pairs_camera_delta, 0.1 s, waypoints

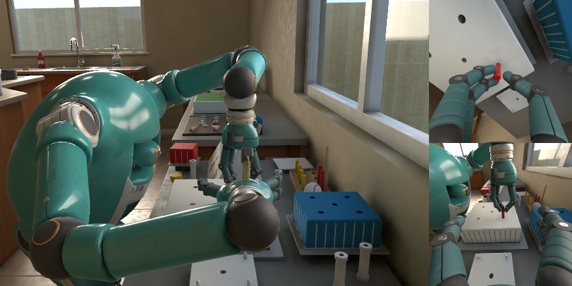R 49 76 736, 0 -12 99, 100 -2 0, 126, tips 0 -73 145, 12 72 146, -12 71 147. L 60 94 900, 2 96 28, 77 16 -62, 8, tips 0 13 145, 12 -16 146, -12 -10 146. Base. Camera 474, -2 -97 -26

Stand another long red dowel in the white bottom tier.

R: position x=+1 y=+0 z=+0 rotation rx=+0.1 ry=+0.1 rz=-0.2 thumb thumb_x=+0 thumb_y=+0 thumb_z=+0 index index_x=+0 index_y=-1 index_z=+0 middle middle_x=+0 middle_y=+0 middle_z=+0 | L: position x=-11 y=-35 z=-4 rotation rx=-0.6 ry=+0.0 rz=+0.2 grip=+25 thumb thumb_x=+0 thumb_y=+11 thumb_z=+0 index index_x=+0 index_y=-9 index_z=+0 middle middle_x=+0 middle_y=-15 middle_z=+0 | base forward=+0 left=+1 turn_left=+0.0
